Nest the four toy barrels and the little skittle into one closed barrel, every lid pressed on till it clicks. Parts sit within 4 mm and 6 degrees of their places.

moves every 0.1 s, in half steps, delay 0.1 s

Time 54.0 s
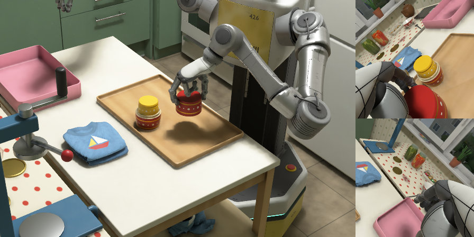C535 R423702712500600500445500416104t509490633i525612635m507613635r489613631e464662817 L512748644501600500596499529072t511493634i526404636m506406635r489454560e601743613

L410436508t502461493i498519499m501519497
L412438509t502460493
L413462510t502461493
L418492510t502462494
L444522507t502463494i498518499m500518497
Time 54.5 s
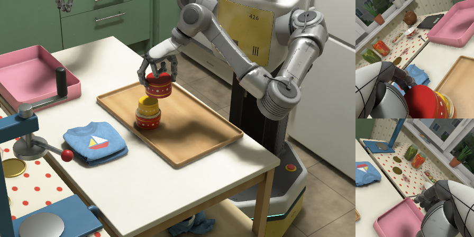C535 R423702712500600500445500416104t509490633i525612635m507613635r489613631e464662817 L488737647502600500596498529071t512493634i526405636m507406635r489454560e579731617

L475542501t502464494i498517499
L496534498t502467495i498516499m500516497
L504514500499502502500t501469496i498515500m500515498
Lt501470497i498514500
Lt501471497m500514498
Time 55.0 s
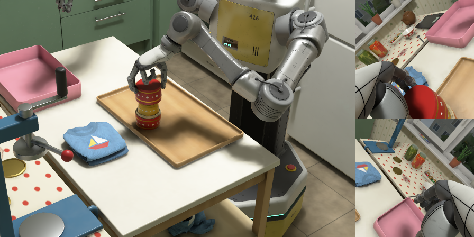C535 R423702712500600500445500416104t509490633i525612635m507613635r489613631e464662817 L485743647501600500596499529072t511493634i527404636m507405635r489454560e578735619

L502500501t502468496i498516500m500516498
L502512501t502463494i498518499m500518497
L503528499501500503500t503461494i498519499m500519497
L503542499t503461493m500520496
L503546499t503461493
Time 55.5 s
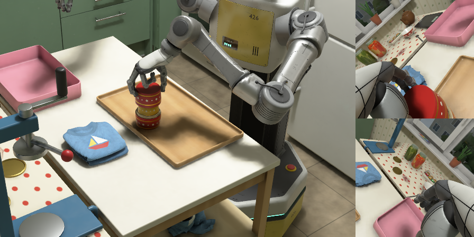C535 R423702712501600500445500416104t509490633i525612635m507613635r489613631e464662817 L484750646500600500596500529071t512493634i527404636m507406635r489454560e580740619

L502538501t503461494m500519497
L502524501t502462494
L502518501t502463494i497518499
L502518501t502463494m500518497
L502518501t502464494
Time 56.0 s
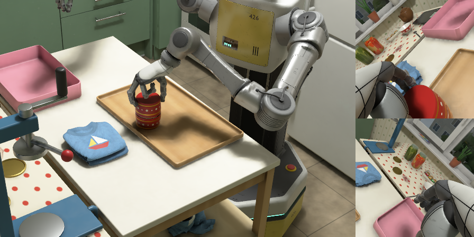C535 R423702712501600500445500416104t509490633i525612635m507613635r489613631e464662817 L484756646500600500596500529071t511493634i526405636m507406635r489454560e581745620

L504520502t502464494i498517499
L502522501t502464494m500517497
L503522499t503465495i498516499
L503522499t502467496i498515500m500516498
Lt502470497i498513500m500514499
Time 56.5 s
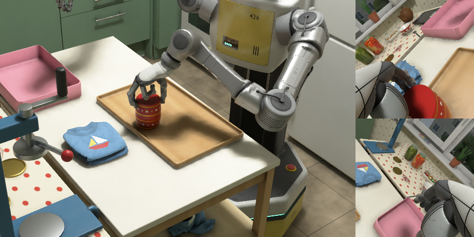C535 R423702712500600500445500416104t509490633i525612635m507613635r489613631e464662817 L484757646499600500596501528072t511493634i526405635m506406635r489454560e582746620

L503510499t502471497m500513499
L503498499t502471498
L502490501t502470497m500514498
L504484502t502468496i498514500m500515498
L504484502t503464494i498517499m500518497
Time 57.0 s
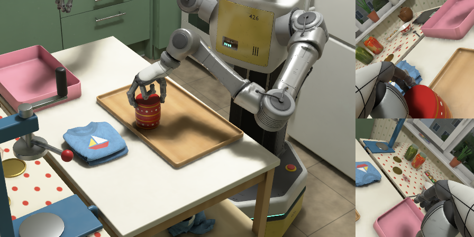C535 R423702712501600500445500416104t509490633i525612635m507613635r489613631e464662817 L484756646500600500596500529072t511493634i526404636m506406635r489454560e581745620

Lt503462494i498518499m500519497
Lt503462494
Lt503463494
Lt502464494i498517499m500518497
L504502502t502465495
L504508502t502466495m500517497
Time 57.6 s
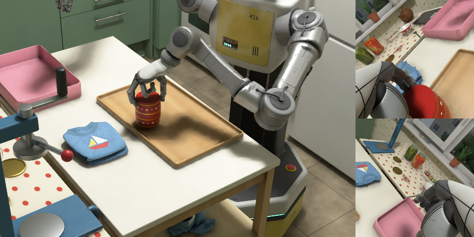C535 R423702712501600500445500416104t509490633i525612635m507613635r489613631e464662817 L484755646500600500596500529071t512493634i526404636m506406635r489454560e581744619

L502508501t502466495i498516499
Lt502467495
Lt502467496m500516498
Lt502468496i499515500
Lt501472497i499513500m501514498
L503498499499500497500t500488499i499505500m500506499
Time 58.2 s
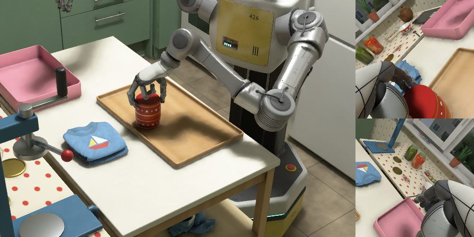C535 R423702712501600500445500416104t509490633i525612635m507613635r489613631e464662817 L484756647500600500596500529072t511493634i526404636m506406635r489454560e581745620

Lt500501500i499500500m499500500
Lm499500500
Li500499500m500499500
Lt500499500
L504496502t500501500i500498500m500498500
L504480502t499506500i500494500m500494500r500501502
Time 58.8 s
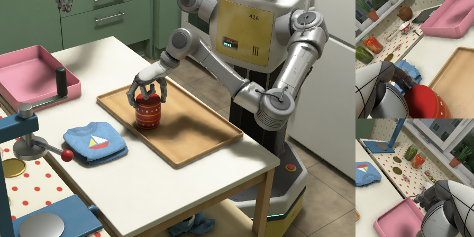C535 R423702712501600500445500416104t509490633i525612635m507613635r489613631e464662817 L484756646501600500596499529077t511495634i526402635m506403635r489454560e581744620

L502460501t499509500i500491500m501492500r500501506
L505436503t499509500i500491500m501490500r500503507
L513416506r500502507
L533414514r500501505
L556426522i499501500e514448484
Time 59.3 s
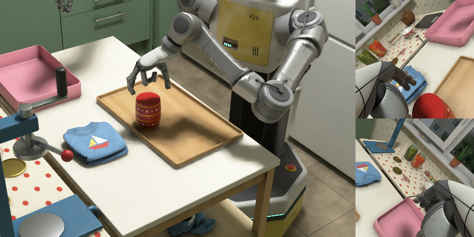C535 R423702712501600500445500416104t509490633i525612635m507613635r489613631e464662817 L489738649501600500596499529099t509506634i526391635m507392635r489457570e578734618

L560446524r500500502e530444479
L548464520e528456482
L528480511e512476493
L512492503e506494496
L504498502
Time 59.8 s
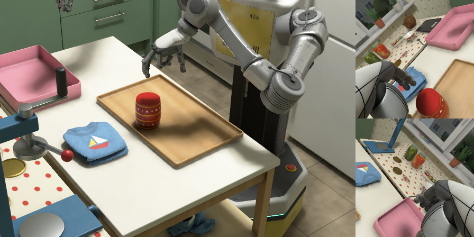C535 R423702712501600500445500416104t509490633i525612635m507613635r489613631e464662817 L497731652501600500596499529098t509506634i525392635m507392635r489457571e584725614

hold
hold
hold
hold
hold
